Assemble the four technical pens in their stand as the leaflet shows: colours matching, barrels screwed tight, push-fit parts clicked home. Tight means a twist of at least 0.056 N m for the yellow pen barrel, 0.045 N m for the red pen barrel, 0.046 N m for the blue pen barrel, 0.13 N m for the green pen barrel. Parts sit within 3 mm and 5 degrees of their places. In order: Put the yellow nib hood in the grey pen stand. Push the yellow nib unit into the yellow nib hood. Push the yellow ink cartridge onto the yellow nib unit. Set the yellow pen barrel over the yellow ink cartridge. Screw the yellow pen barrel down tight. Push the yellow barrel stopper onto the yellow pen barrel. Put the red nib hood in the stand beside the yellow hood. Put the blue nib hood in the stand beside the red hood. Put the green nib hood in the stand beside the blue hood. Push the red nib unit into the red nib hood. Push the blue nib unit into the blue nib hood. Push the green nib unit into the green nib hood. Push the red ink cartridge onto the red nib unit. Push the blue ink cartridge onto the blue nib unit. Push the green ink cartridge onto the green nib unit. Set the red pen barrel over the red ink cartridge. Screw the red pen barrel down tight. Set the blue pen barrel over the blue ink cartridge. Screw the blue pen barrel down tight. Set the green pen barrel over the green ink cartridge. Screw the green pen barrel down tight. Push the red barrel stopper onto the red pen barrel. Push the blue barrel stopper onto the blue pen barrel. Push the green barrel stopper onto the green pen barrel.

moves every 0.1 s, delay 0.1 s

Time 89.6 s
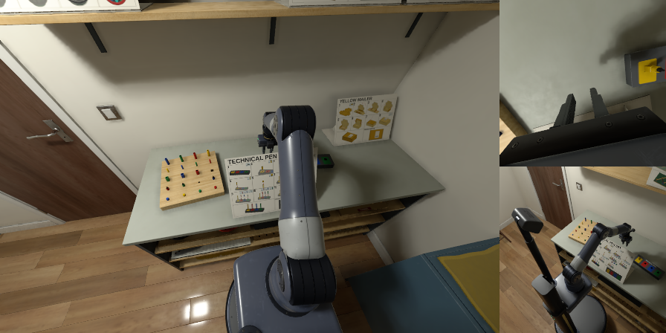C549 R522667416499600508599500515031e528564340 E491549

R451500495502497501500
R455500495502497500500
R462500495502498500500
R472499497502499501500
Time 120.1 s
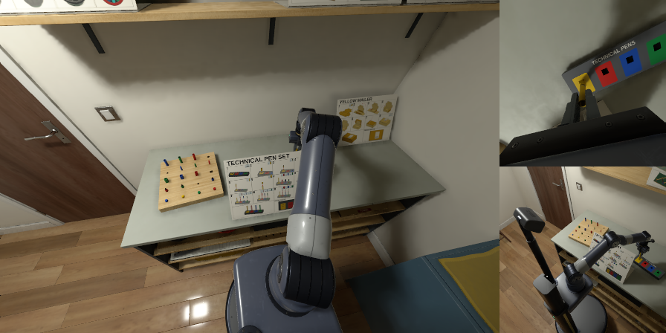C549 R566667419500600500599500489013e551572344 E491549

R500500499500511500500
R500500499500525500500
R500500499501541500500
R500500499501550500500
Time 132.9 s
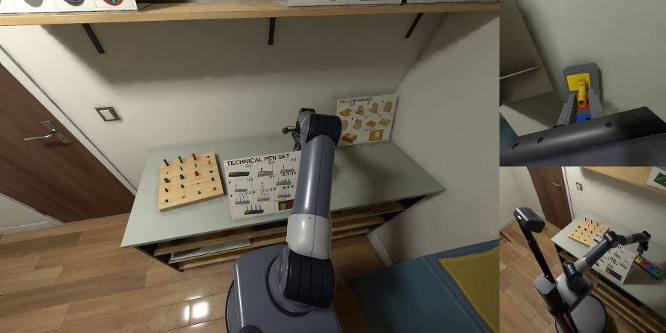C549 R566667419500600500470500595023e551573344 E491549

R500499499500449500500
R500499499500449500500
R500499499500460500500
R500499499500482500500
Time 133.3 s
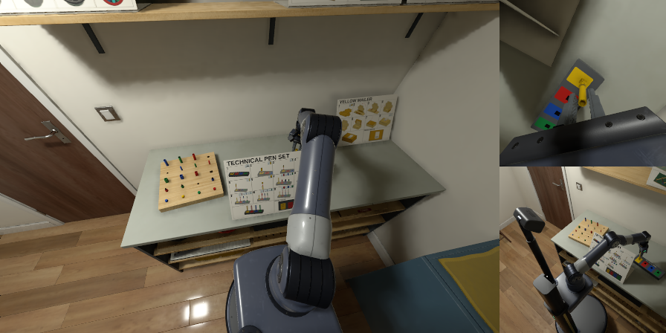C549 R566667419500600500412500548023e551573344 E491549

hold
hold
R500499499501500500477
hold
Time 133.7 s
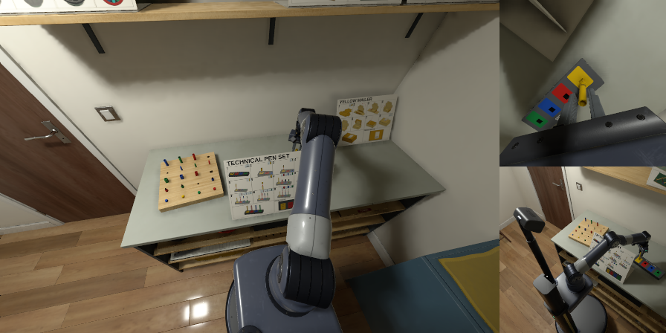C549 R566667419500600500408500540023e551573344 E491549

hold
R500500499
hold
hold
R500500499500504500500
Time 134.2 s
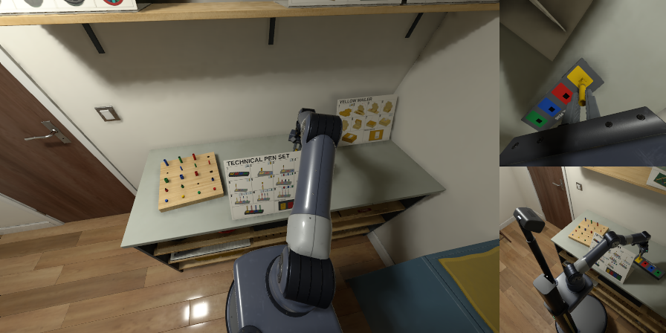C549 R566667419500600501408499540013e551572344 E491549

R500501499500512500500
R500501499500525500500
R500501499500540500500
R500501499500550500500
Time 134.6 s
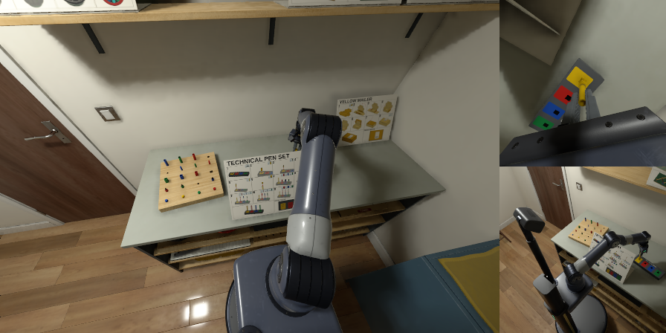C549 R566667420500600500418500557013e551572344 E491549

R500501499500554500500
R500501499500555500500
R500501499501554500500
R500501499501553500500
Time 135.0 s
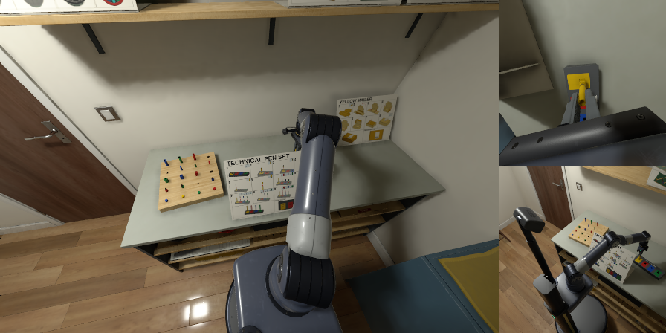C549 R566667419500600500483500599013e550573344 E491549

R500501500501553500500
R500501500501554500500
R500501500501554500500
R500501500501554500500
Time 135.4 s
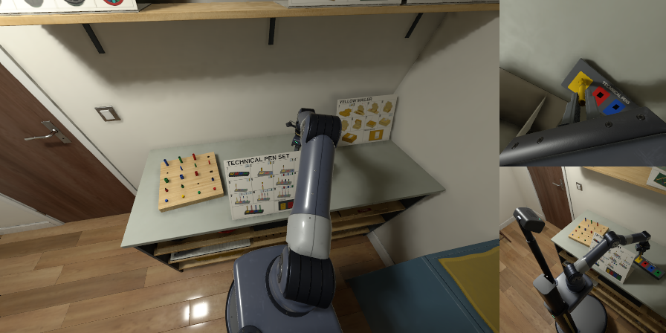C549 R566667419500600499560500580013e550573344 E491549

R500501500501555500500
R500501500502554500500
R501501500502554500500
R501500501501554500500
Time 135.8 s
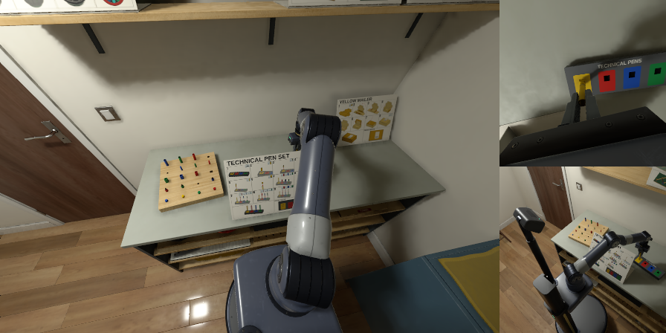C549 R565667419500600499599500511013e550573344 E491549

R501500501501553500500
R501501501502554499500
R501500500502555499500
R501500500501554499500
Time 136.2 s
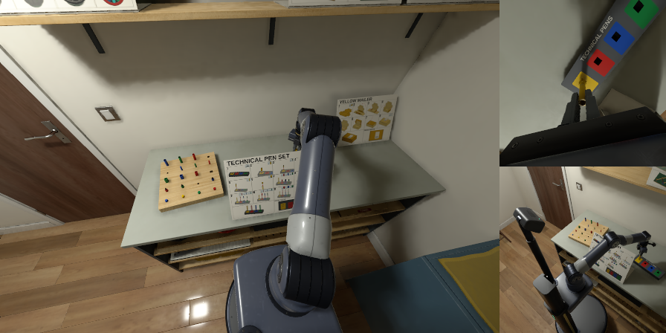C549 R565667419499600499583500444013e551573344 E491549

R501500500501554499500
R502500500501554499500
R502500500501554499500
R502500500501554499500
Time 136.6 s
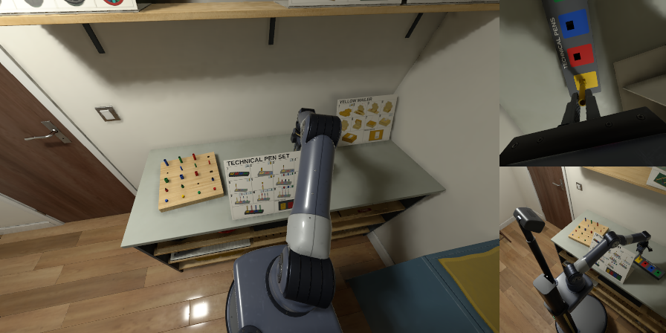C549 R565667419499600499515499401013e551573344 E491549

R501500499501554499500
R501500499501554499500
R501500499500553499500
R501500499500553499500
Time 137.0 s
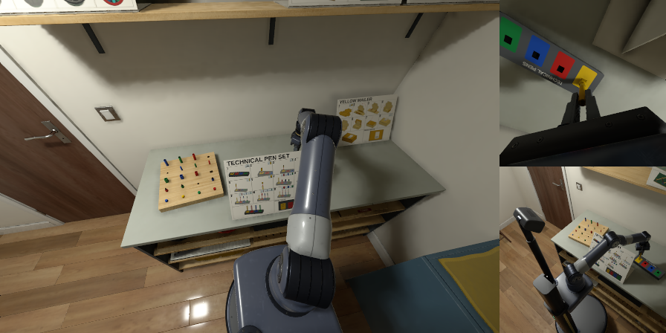C549 R565667419499600500430500429013e551572344 E491549

R501500499500553499500
R501500499500541499500
R501500499500520500500
hold
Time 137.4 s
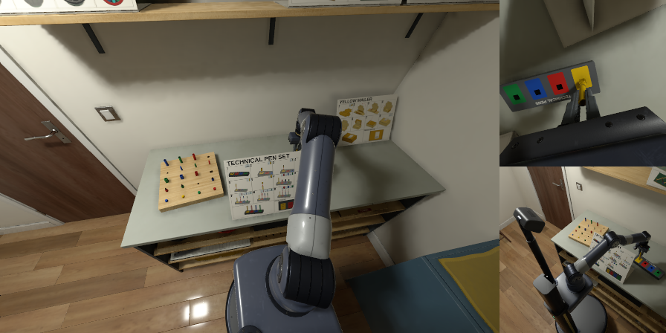C549 R565667420500600500400500495013e551573344 E491549

hold
R500500499500500499500
hold
hold
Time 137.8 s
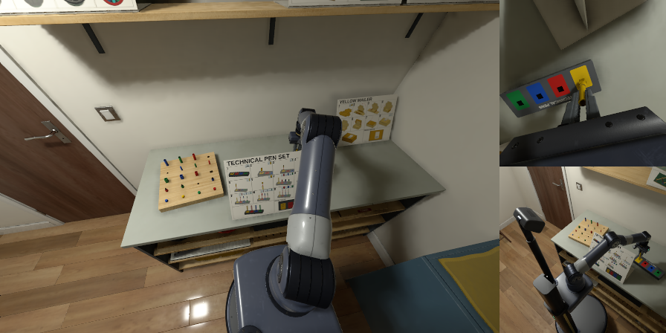C549 R566667420499600500400499500013e551573344 E491549

hold
R501500499500499500510
hold
hold
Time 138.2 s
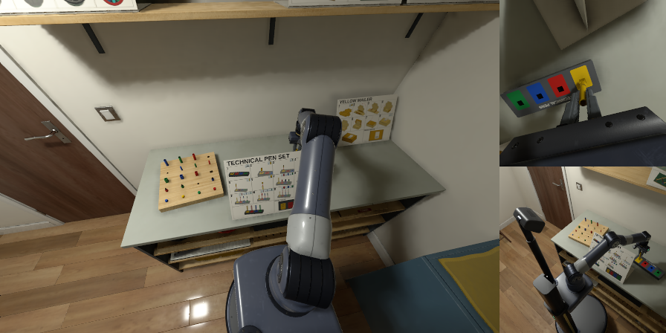C549 R566667420500600500400500499020e551573344 E491549

hold
R499500499500488499500
R500500499500468499500
R500499499500454500500
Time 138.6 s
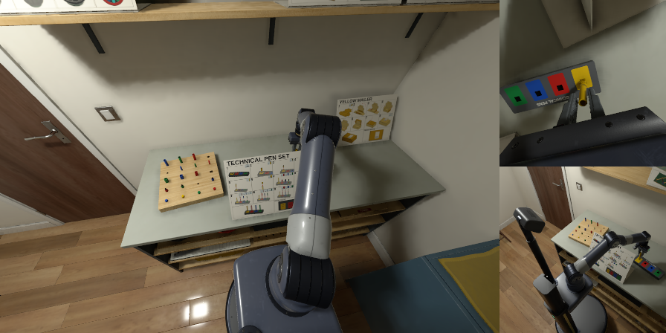C549 R565667419500600500401500485023e550573344 E491549

R500499498500449500500
R500499499500449500500
R500499499500449500500
R500499499499449500500
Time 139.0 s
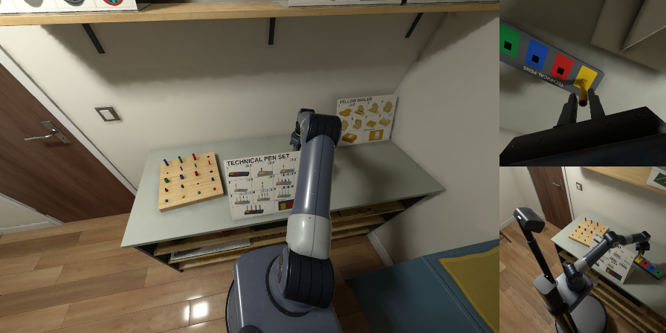C549 R566667419500600500439500421023e550572344 E491549

R500499499499448500500
R500499499500448500500
R500499499500449500500
R500499499500449500500
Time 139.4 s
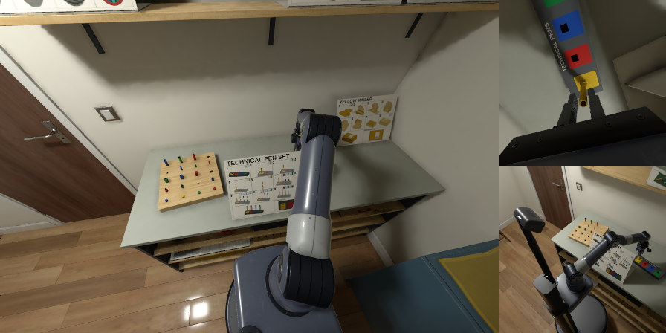C549 R566667419500600500513500401023e550573344 E491549

R500499499500449500500
R500499499500450500500
R500499499499449500500
R500500499499448500500
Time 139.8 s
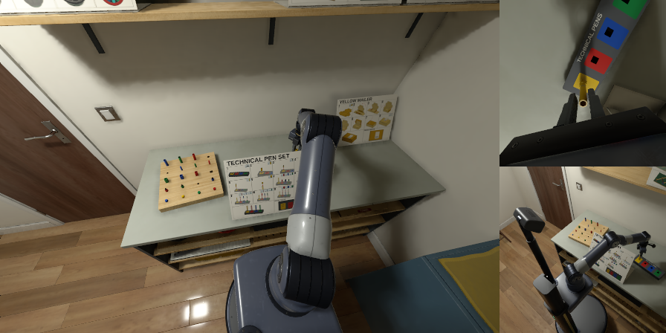C549 R566667419500600500572500431023e551572344 E491549

R500500499500449500500
R500499499500449500500
R500498499500449499500
R500499499500449499500
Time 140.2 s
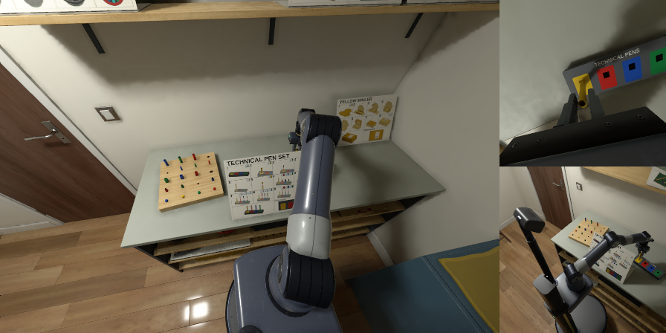C549 R566667419500600500599500512023e551573344 E491549

R500499499500449500500
R500500499500450500500
R500499499500449500500
R500499499499449500500
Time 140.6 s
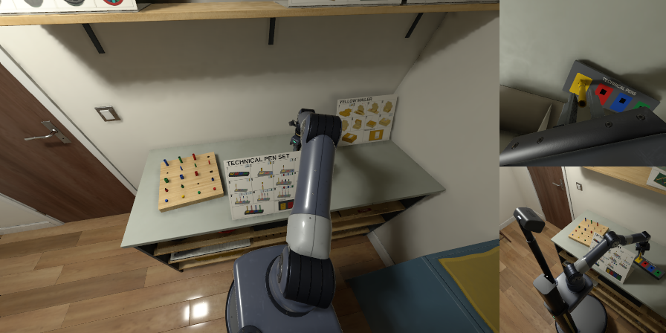C549 R566667419500600500569500572023e550572344 E491549

R500499499499449500500
R500500499500449500500
R500499499501448500500
R500499499500449500500
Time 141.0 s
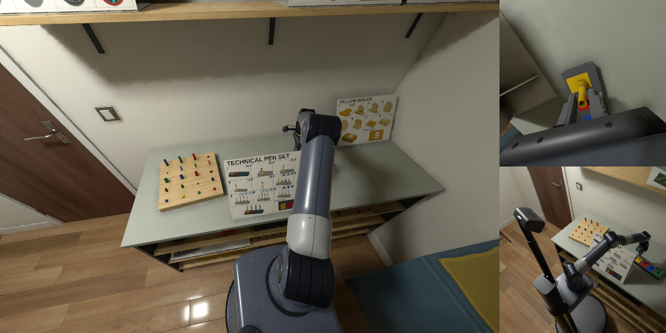C549 R566667419500600500489500599023e551573344 E491549

R500499499500449499500
R500499499500449499500
R500499499500448500500
R500499499500460500500
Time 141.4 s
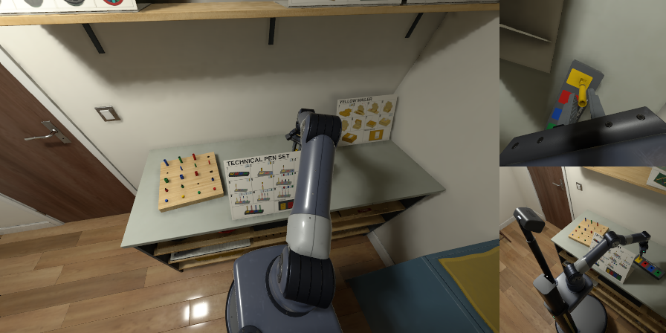C549 R566667419500600500422500562023e550572344 E491549

R501499499500482500500
R500499499
R500500499500500500500
R500499499500500500477
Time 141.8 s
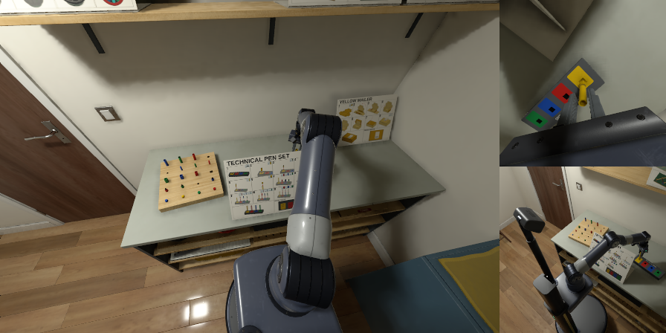C549 R566667419500600500408500540023e551572344 E491549

R500499499
hold
hold
R500500499500504500500
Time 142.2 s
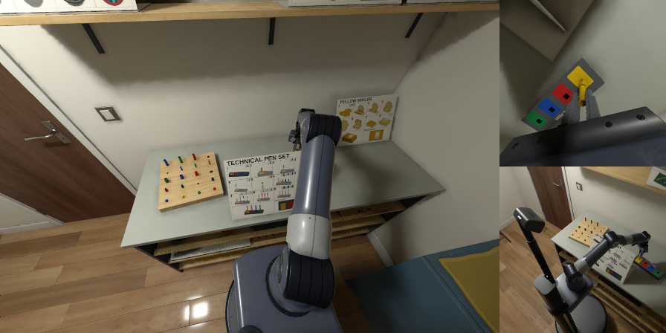C549 R566667419500600500408500540013e551572344 E491549

R500500499500512500500
R500500499500524500500
R500500499500539500500
R500500499500548500500
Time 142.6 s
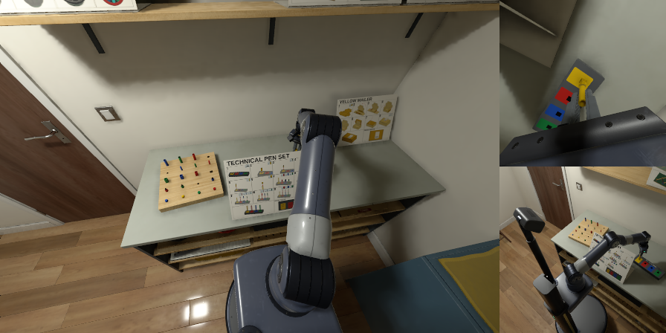C549 R566667419500600500418500557013e551573344 E491549

R500500499501550500500
R500500499501551500500
R500500500501551500500
R500500500501550500500
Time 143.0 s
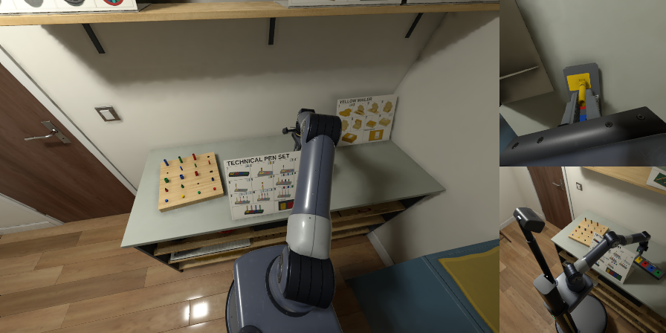C549 R566667419500600500488500599013e550573344 E491549

R500500500501551500500
R500500500501551500500
R500500500501551500500
R500500500501551500500
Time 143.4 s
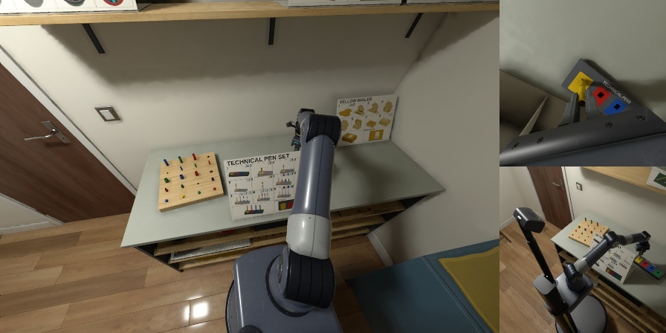C549 R566667419500600499561500579013e550573344 E491549

R500500500501550500500
R501500500502550500500
R501500500502551500500
R501500500501551500500
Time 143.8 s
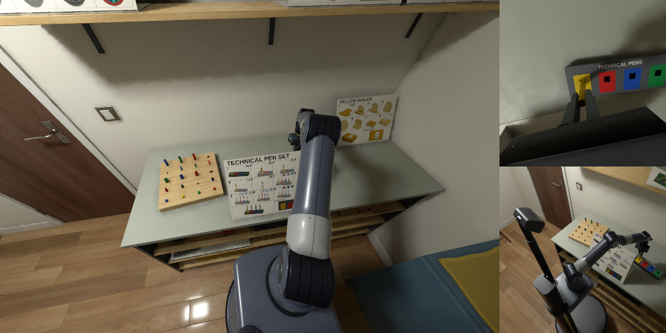C549 R565667419500600499597500523013e550573344 E491549

R501500501501551500500
R501500501501551500500
R501500500501551499500
R501500500502550499500
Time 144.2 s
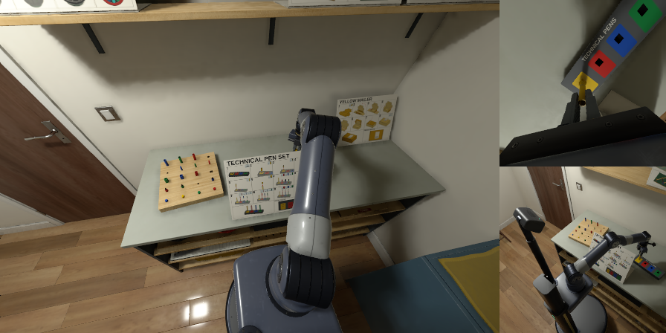C549 R565667419499600499585500448013e551573344 E491549

R501500500502551499500
R501500500501551499500
R501500500501551500500
R501500500501551500500
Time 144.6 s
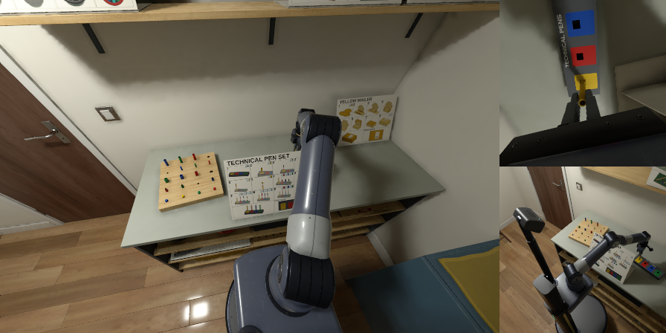C549 R565667419500600499516499401013e551573344 E491549

R501500500501551499500
R500500500501540500500
R500500500501520500500
R500500500
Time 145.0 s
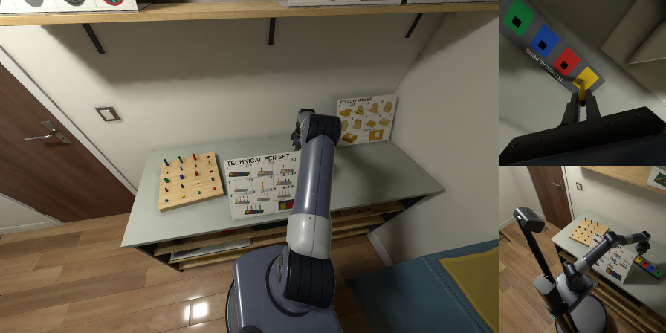C549 R566667419500600499457499410013e551573344 E491549

hold
hold
R500500500501500500517
hold
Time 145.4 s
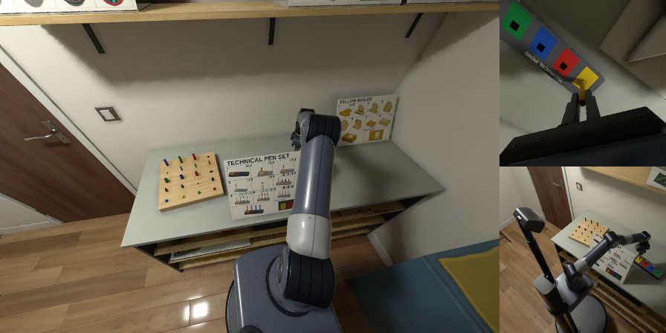C549 R566667419500600499453499412013e550573344 E491549

hold
hold
hold
hold
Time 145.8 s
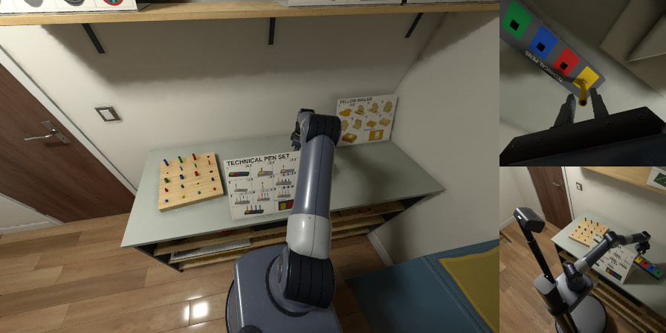C549 R565668419500600500452500412030e550573344 E491549

hold
hold
R500488499
R499476499
R491472499500497500500
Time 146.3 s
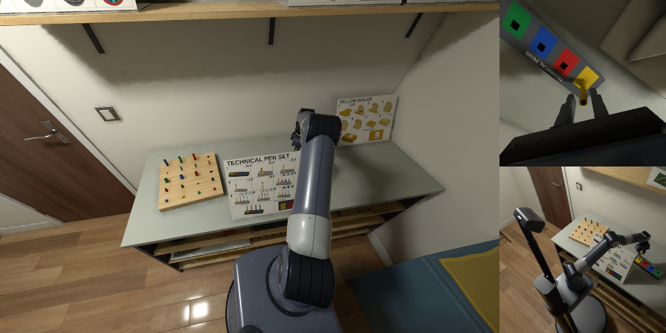C549 R565666419500600500453500412030e550572343 E491549

R480475498500493500500
R466484498500489500500
R455494498500486500500
R449501498500483500500
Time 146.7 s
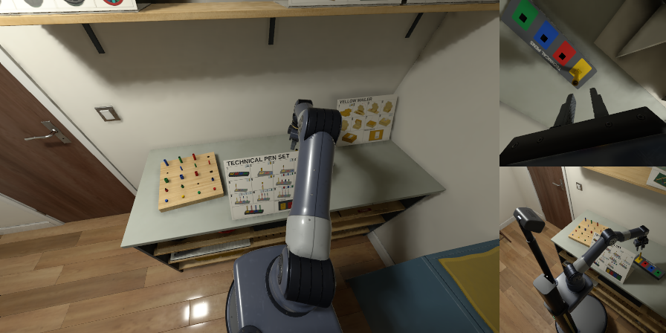C549 R557656419500600500461500408030e545566341 E491549

R446504497500482500500
R446505497500482500500
R446505497500483500500
R446505497500483501500
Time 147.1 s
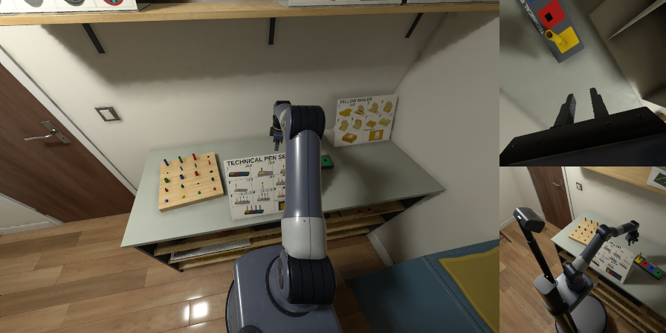C549 R534657418501600500487500401030e534564340 E491549

R446506496500482501500
R447506494500482500500
R447505491500482500500
R447505488500481500500
